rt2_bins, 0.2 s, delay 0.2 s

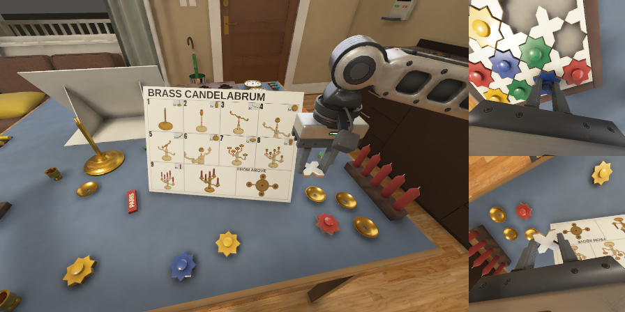R 360 -231 166, 0 0 -100, 18 98 0, 40. L 406 607 41, 0 0 -100, 84 -55 0, 20. Base. Camera 122 -15 448, 73 -13 -67, -18 -98 0

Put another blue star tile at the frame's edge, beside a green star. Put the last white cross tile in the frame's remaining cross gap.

0 128 128 128 128 128 128 185 128 128 126 128 128 128 254 128 128 128
